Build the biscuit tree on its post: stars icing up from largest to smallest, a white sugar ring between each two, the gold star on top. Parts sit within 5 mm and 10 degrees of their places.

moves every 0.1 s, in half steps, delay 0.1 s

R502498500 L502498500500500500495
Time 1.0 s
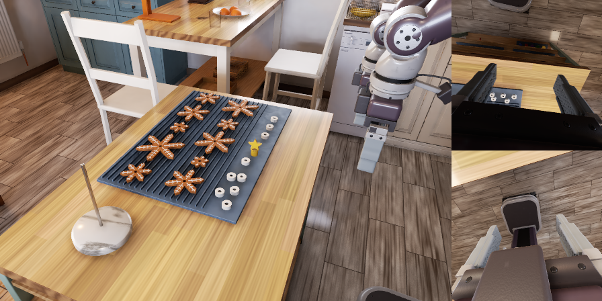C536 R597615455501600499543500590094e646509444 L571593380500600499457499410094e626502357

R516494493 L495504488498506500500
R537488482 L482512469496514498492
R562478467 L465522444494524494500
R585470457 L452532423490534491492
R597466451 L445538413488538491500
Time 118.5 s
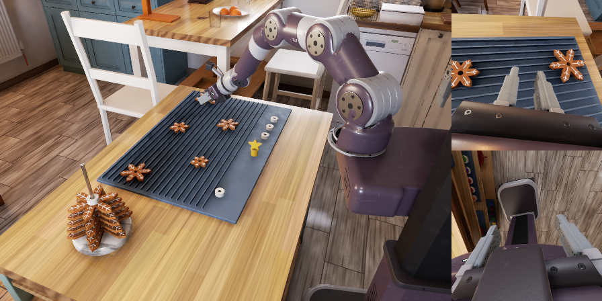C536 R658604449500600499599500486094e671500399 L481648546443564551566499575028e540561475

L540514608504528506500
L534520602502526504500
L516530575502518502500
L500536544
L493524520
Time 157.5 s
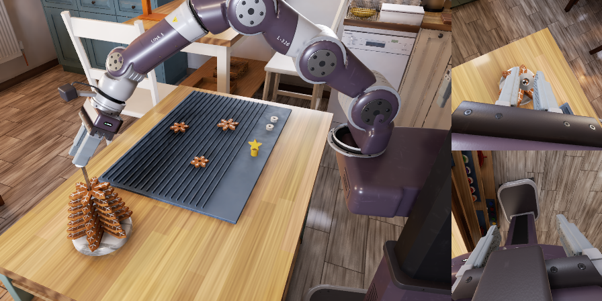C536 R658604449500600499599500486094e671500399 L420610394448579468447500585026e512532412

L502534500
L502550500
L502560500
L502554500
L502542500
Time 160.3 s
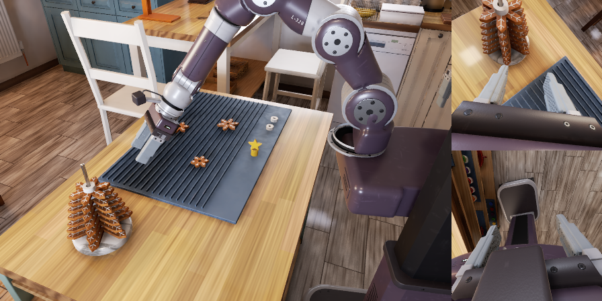C536 R658604449500600499599500486094e671500399 L448627427441578478466501594066e524527429

L563524596500522498507
L563524594500522498500e523506547
L563524596502522500507e523506549
L563522596502524500500e523508549
L563524596500524498507
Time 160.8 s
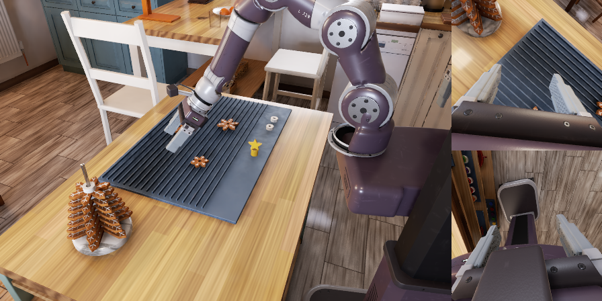C536 R658604449500600499599500486094e671500399 L464634452439578490485500599080e530528441

L563524594500522498500
L563522596502522500506
L563522596502522500500
L565522596500522500500
L565522594500524498500
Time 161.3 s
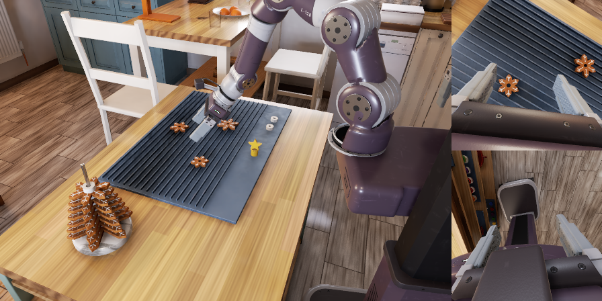C536 R658604449500600499599500486094e671500399 L480640476438579502504501600093e538533455

L565522596502524498500
L563522594502522500500
L563524594502522500500
L565522596502524500500
L563522596500524498500
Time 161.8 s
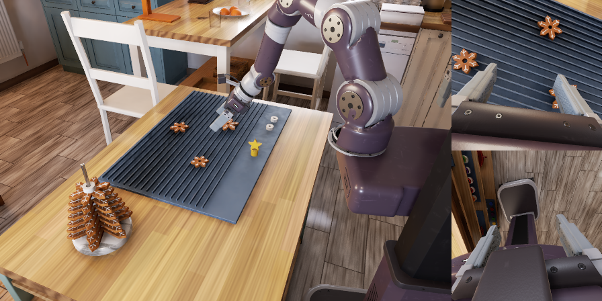C536 R658604449500600499599500486094e671500399 L496646501440579514524501597093e547539467

L549528591500522498500
L530536582502518500500
L503540558502512500500
L482536533
L479520513
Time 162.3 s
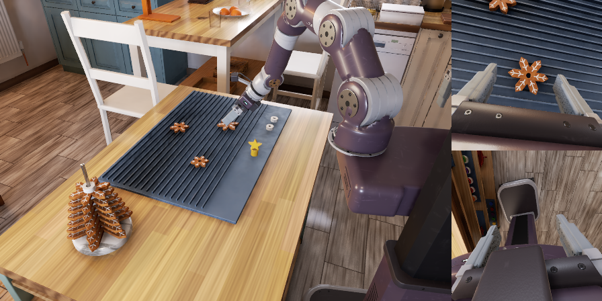C536 R658604450500600499599500486094e671500399 L503655520443579523538501593093e550550476

hold
hold
hold
L502498498
hold
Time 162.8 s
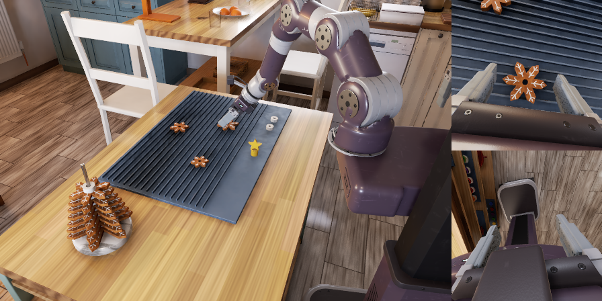C536 R658604449500600499599500486094e671500399 L501657521443579523538500592093e549551476

L500506500
L496516502
L496524500500498500500
L498522500
L500514500
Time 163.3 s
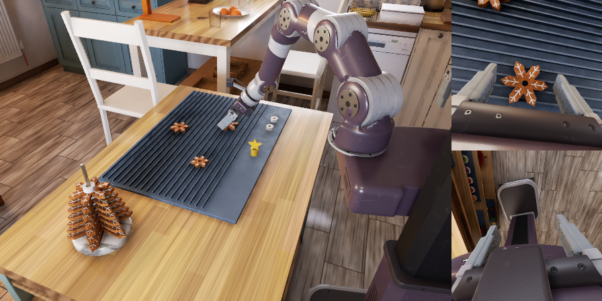C536 R658604449500600499599500486094e671500399 L500661522443579523537500593093e548556478

hold
hold
hold
L502498496500500500488
hold
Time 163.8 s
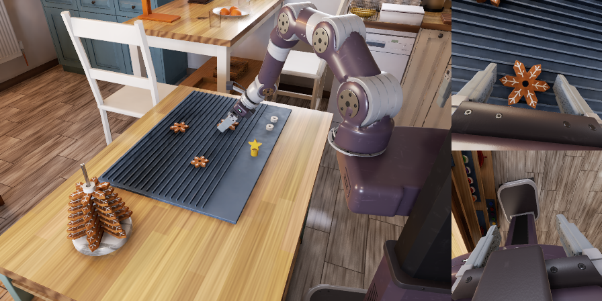C536 R658604449500600499599500486094e671500399 L500663522443579523537500593088e548557478

L500496498
L500496498500500500497
hold
L502498498
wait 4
L500496496
hold
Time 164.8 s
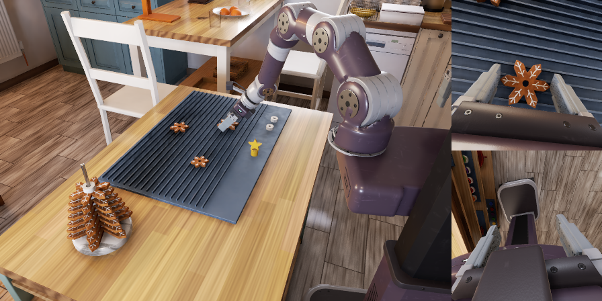C536 R658604449500600499599500486094e671500399 L500663522443579522537500593082e548557478

hold
hold
L500472496502500500496
L495446488502498500500
L478434463500492500500
